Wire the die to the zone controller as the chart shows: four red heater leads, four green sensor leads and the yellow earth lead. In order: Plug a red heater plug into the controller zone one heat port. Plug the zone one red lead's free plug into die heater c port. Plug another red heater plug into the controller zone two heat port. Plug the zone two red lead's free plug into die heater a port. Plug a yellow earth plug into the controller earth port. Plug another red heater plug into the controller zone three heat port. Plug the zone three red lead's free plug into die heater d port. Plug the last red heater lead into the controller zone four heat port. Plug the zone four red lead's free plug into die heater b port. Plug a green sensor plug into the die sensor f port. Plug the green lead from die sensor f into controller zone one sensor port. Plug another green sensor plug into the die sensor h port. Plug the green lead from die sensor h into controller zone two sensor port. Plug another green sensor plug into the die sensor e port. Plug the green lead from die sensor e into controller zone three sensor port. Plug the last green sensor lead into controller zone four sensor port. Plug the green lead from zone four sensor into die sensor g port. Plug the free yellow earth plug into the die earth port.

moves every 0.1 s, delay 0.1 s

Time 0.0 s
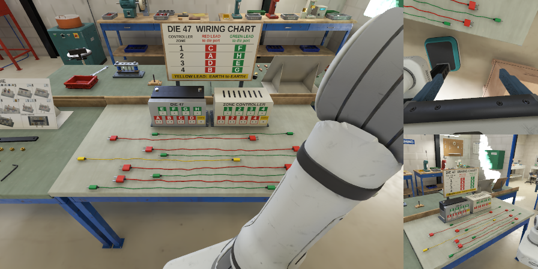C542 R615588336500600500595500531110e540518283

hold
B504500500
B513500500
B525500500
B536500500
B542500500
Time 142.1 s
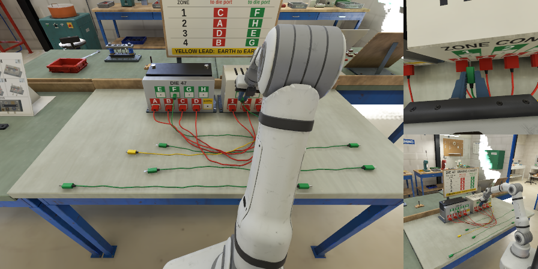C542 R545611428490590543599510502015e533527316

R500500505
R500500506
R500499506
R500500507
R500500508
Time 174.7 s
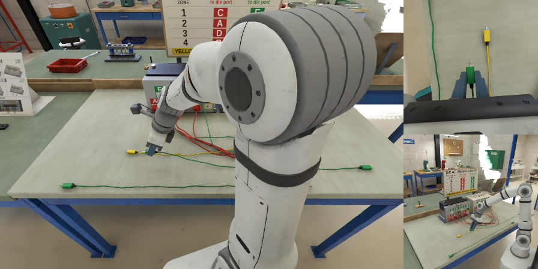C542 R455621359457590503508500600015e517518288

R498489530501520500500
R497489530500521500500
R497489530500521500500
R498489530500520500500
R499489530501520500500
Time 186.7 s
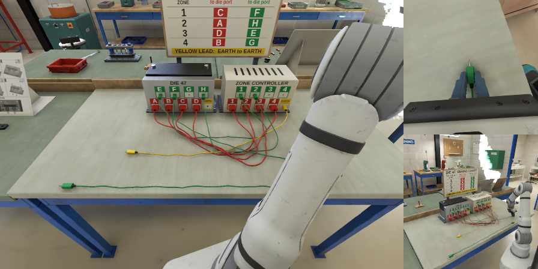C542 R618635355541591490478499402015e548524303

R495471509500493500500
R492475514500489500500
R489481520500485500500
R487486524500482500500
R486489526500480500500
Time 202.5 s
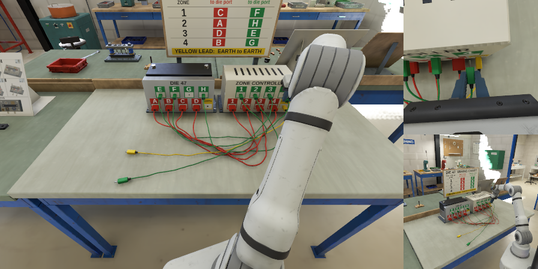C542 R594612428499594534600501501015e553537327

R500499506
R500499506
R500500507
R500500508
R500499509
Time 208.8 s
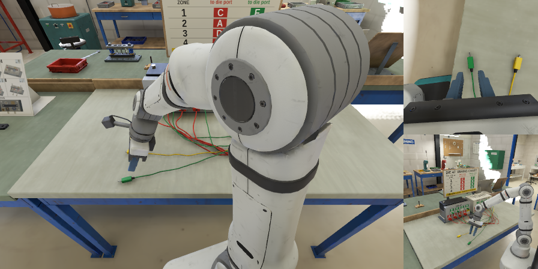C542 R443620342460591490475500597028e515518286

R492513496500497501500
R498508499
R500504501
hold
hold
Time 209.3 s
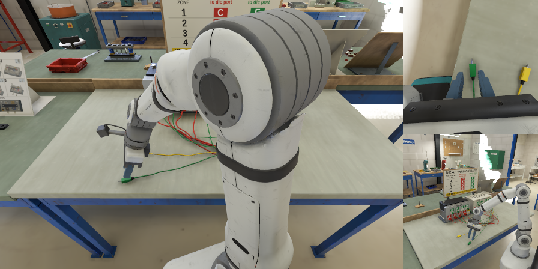C542 R438625340460591487469500595028e511519289

hold
R499504500
R498509501500501500500
R496516501
R496519501500501500500
R496520500500501500500
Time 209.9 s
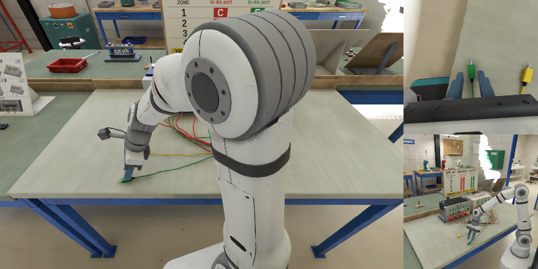C542 R437630340460591487470500595028e510520291

R497517500
R498512499
R498507499
R499503500
hold
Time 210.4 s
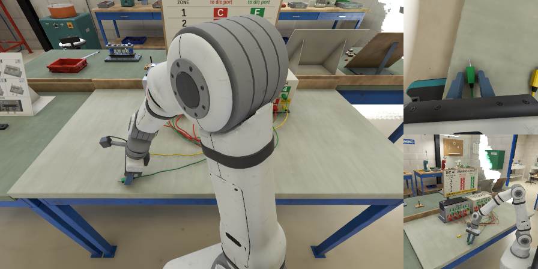C542 R436636340459591488471500596028e506521295

hold
R500500500500500500472
hold
hold
hold
hold
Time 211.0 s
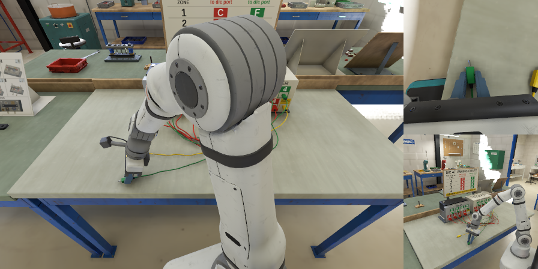C542 R436637340459591488471500596017e505521295

hold
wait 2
R500494500
R501487500
R502478502500501500500
R503472504500504500500
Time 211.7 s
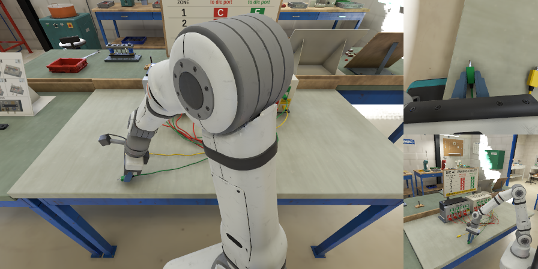C542 R436634340459591488471500596015e506521294

R506471511500508500500
R510475518500512500500
R514483525500516500500
R516488529500518500500
R517490531500520500500
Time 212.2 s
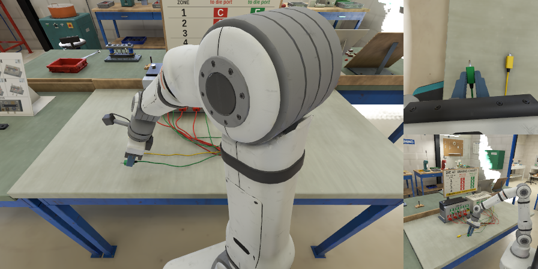C542 R441622349458590496490500600015e513519289

R517491532500520500500
R518491532500521499500
R519491531500521499500
R519490531500520500500
R518490531501520500500
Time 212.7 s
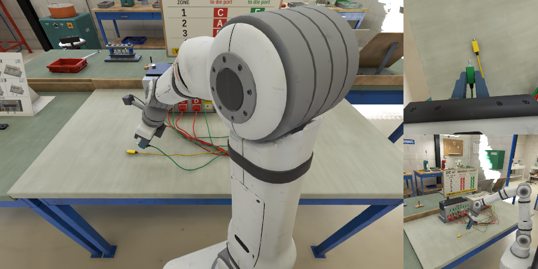C542 R450617365459591510526501597015e516518289

R518490532501521500500
R518491531500521500500
R520491531500520500500
R519491531500520499500
R519490531500520499500
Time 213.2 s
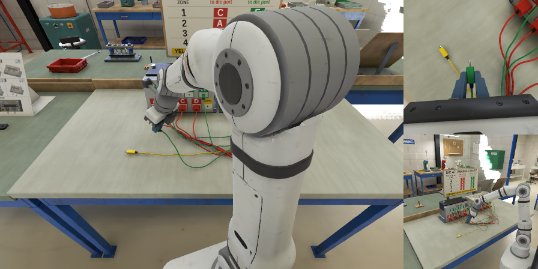C542 R459612381465590524558501581015e517519290

R519490531500521500500
R520491531501521500500
R520491530501521500500
R520491531501520500500
R520491531500520500500
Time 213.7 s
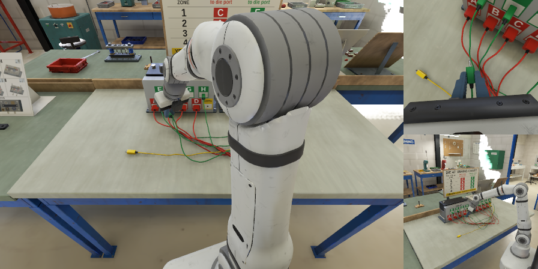C542 R469607396476590535583501555015e516520295

R520491530500520499500
R520492529500521499500
R520492529500521500500
R520493530500520500500
R518495529501518500500
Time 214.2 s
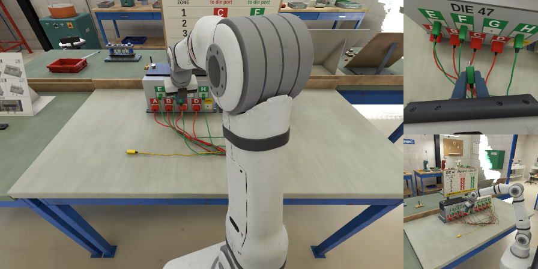C542 R479603411490591541597501523015e515522303

R515499526501516500500
R511506523501512500500
R508513520500508499500
R504518516
R501518513500501500500
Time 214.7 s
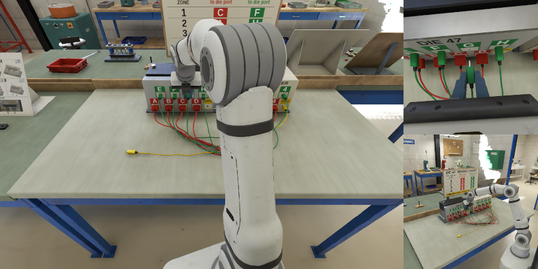C542 R485606424500591542600500501015e513526313

R500514509
R499510506
hold
R500501501
R500500500
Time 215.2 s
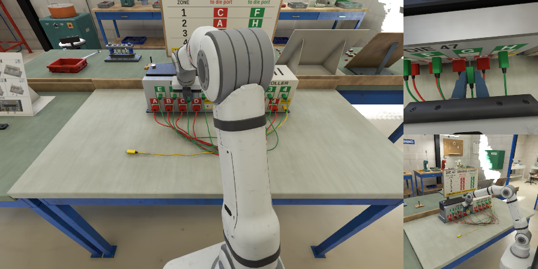C542 R485611427499590543600500501015e511528318

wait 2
R500500501
R500500503
R500500505500501500500
R500500506
R500500506
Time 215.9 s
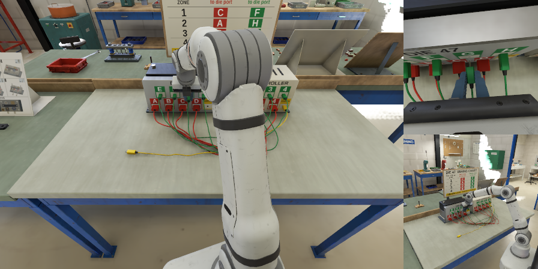C542 R485611429500590543600500500015e511529319

R501500506
R501499507
R500499508
R500500510501500500500
R500500510
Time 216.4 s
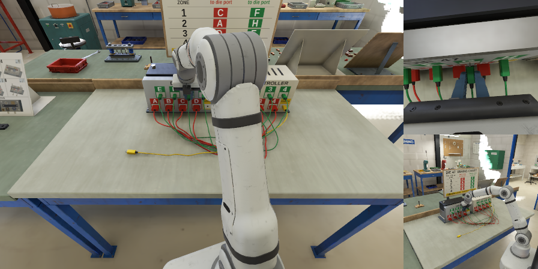C542 R485611432500591542600500500015e511530322

R500500510
R500500511
R500500510
R500500507
R500500504
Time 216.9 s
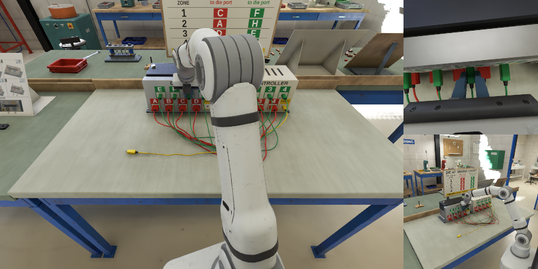C542 R485611434500591542600500500015e510532324

R500500501
R500500499
R500500498
hold
hold
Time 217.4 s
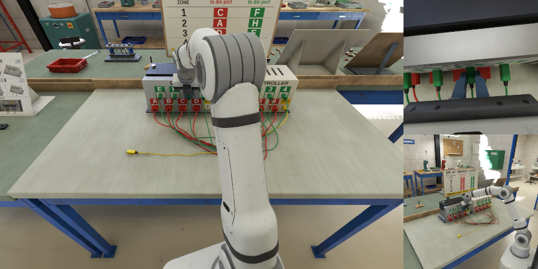C542 R485611433500590543600500500015e510531322

R500500498499500500510
hold
R500499499500500500500
hold
R500499499
R500497498
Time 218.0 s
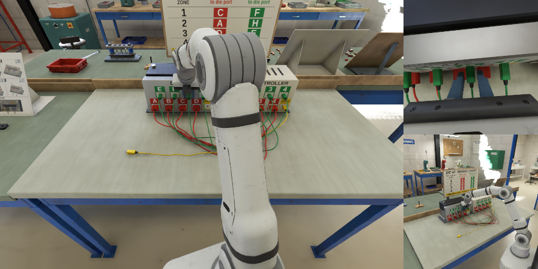C542 R485611433500590543600500500025e510531322

R500493496
R500487492
R500481488
R499477481500499500500
R498477476500498500500
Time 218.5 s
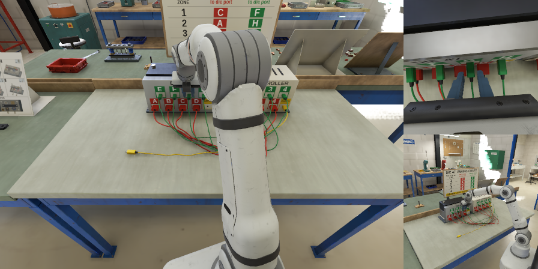C542 R485608431500590543600500500025e511529319

R493482473500494500500
R488489473501490500500
R483498475501485500500
R479503477502482500500
R477507479502481500500
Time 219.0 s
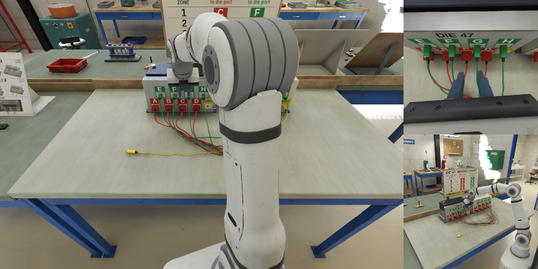C542 R481599417494590544599500513025e514523306

R476507478502480501500
R477507478501480501500
R476507478502480501500
R476508478502480501500
R477508477501480502500
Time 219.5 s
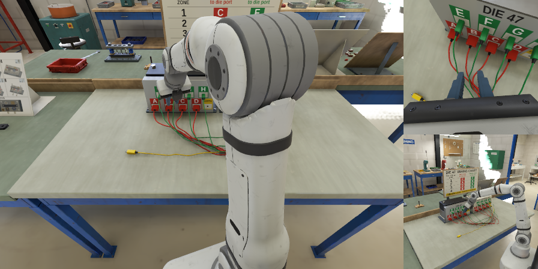C542 R470602407480588543590500543025e514521300

R477507477501480502500
R476507477502480502500
R476507477502480501500
R477507477501480502500
R477507477501480502500
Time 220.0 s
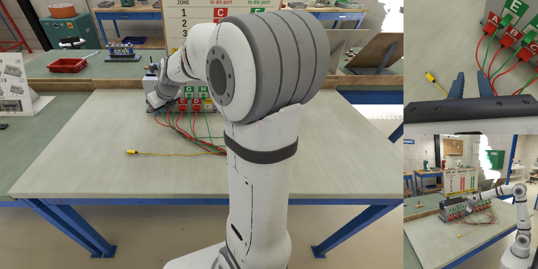C542 R457607395463586535568499574025e514520296

R477507477501480502500
R477507476501480502500
R477508476500480502503
R478508476500480502500
R478508476500480502500
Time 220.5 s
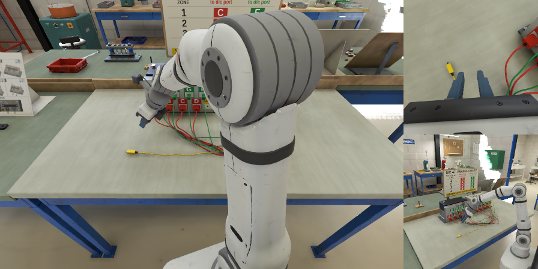C542 R445610383450584521538500592025e513520296

R479509477501481503500
R481510479500483503500
R486514484500487502500
R490516489500491501500
R495515494500495500500
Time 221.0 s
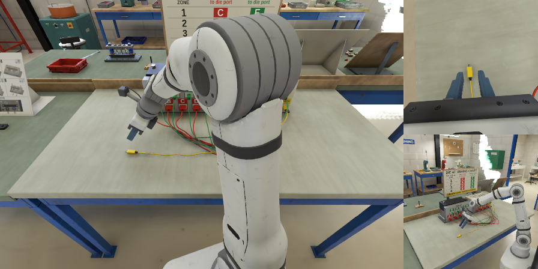C542 R436615373443582506510500599028e510522300

R498511498500498500500
R500506500
hold
hold
R503503501500501500500
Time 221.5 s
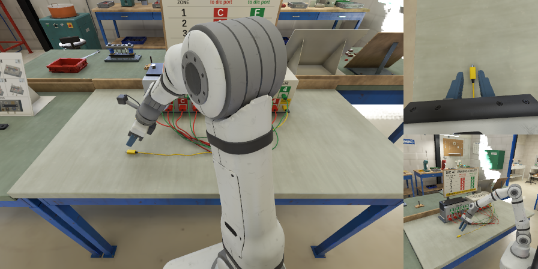C542 R434621371443582502504500600028e508523302

R505507501500502500500
R504514502500503500500
R500520502500503500500
R496523501
R493523500
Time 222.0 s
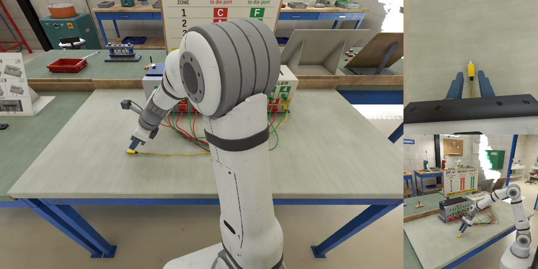C542 R435626371443582504507500600028e507523304

R493519500
R494516501
R496511501
R497508500
hold
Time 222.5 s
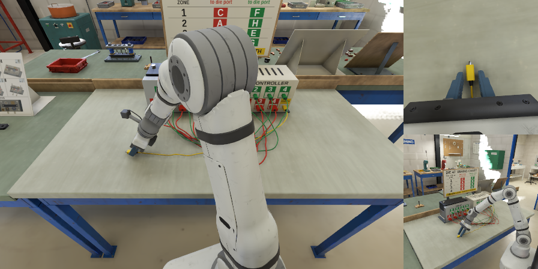C542 R432635372443582504508500600028e503526309

hold
hold
R500500500500500501472
hold
hold
hold
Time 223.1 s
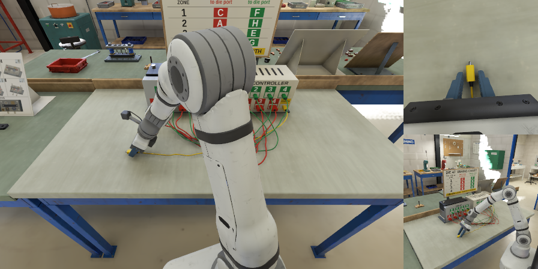C542 R432636372442582505508500600028e502526310

hold
hold
hold
hold
R500494500
R501488500
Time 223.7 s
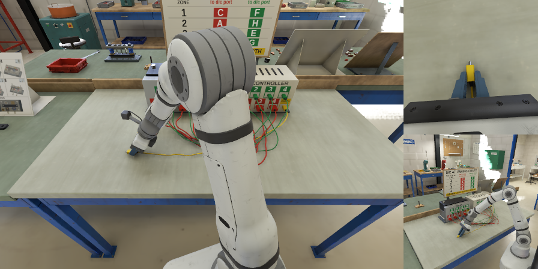C542 R432636372442582505508500600015e502526310

R502477501
R504469502500502500500
R510463506500505499500
R517463510500509500500
R526468517500514500500
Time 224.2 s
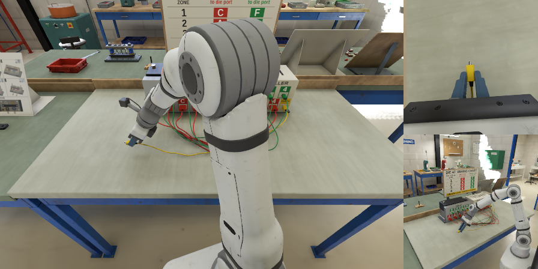C542 R435622373443582507512500599015e507523303

R532474521500517500500
R536481523500519500500
R537486523500520500500
R538490523500520500500
R538491523500520500500
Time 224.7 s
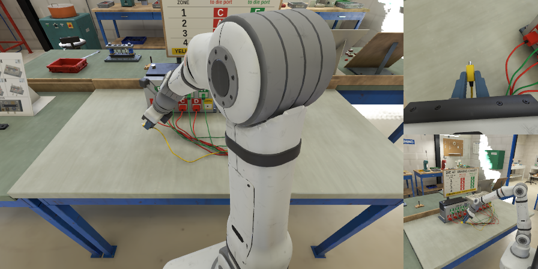C542 R449612383446581522539500592015e515520295

R538492523500520500500
R538492523500520499500
R539492523500520499500
R539492523500520499500
R539492523500520500500
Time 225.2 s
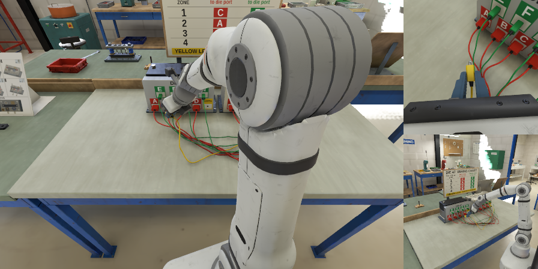C542 R471607396459582541571501571015e519519292

R539493522500520500500
R539495522500520500500
R539497522500520499500
R539499522500520499500
R540500522501520499500
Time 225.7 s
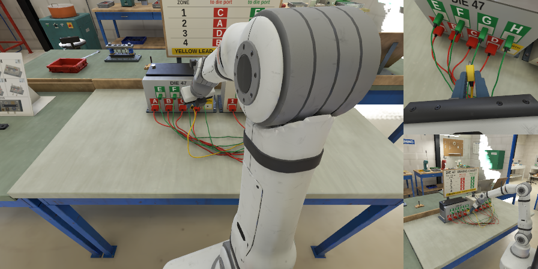C542 R491604407475582552591501542015e521519292

R540501522501520500500
R539503521500519500500
R536507520500518500500
R532512518500517499500
R523520515500513499500
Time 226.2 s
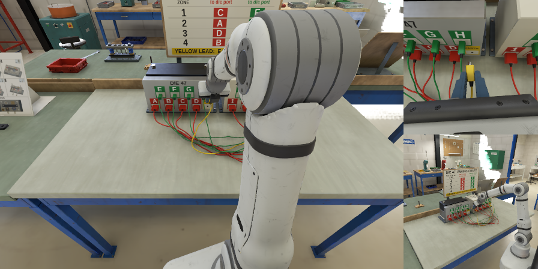C542 R510606418493581558599501511015e522520299

R514527512500508500500
R504532510501504500500
R497532508
R490527508
R487520509
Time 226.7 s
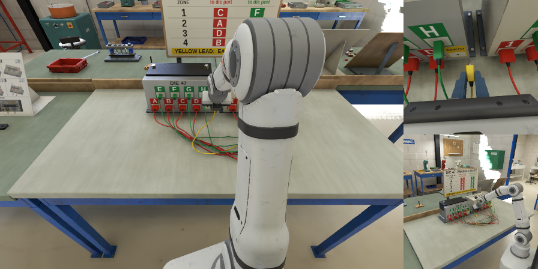C542 R514621423500581558600500500015e522523309

R486513510
R486509509
R490505507
R493502504
R496501502
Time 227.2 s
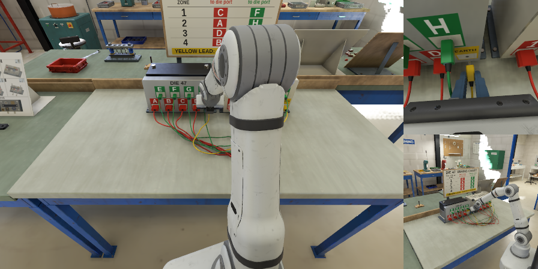C542 R508626428500581558600500500015e519527316

hold
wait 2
R501499501
R501499503
R500500505
R500500506
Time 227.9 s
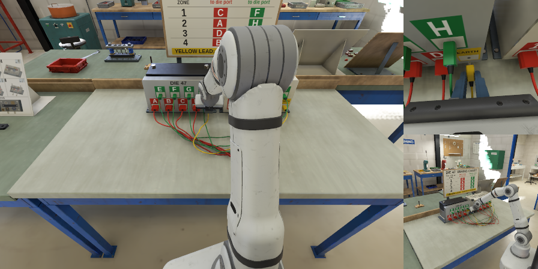C542 R507626428499581559600501500015e519527317

R500499507500501500500
R500499508
R500500509
R501500510
R501500511
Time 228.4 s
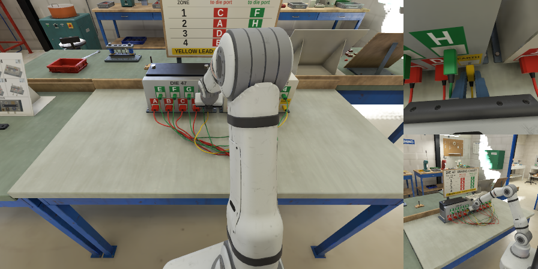C542 R507626431500582558600501500015e518528320

R501500512
R501500511
hold
R501500504
R501500501
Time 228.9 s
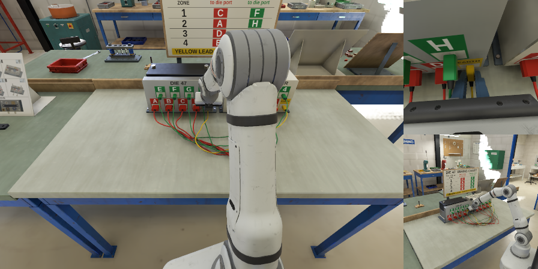C542 R507626433500582557600501500015e518529322

R501500499
R501500498
hold
hold
R501500498499500499510
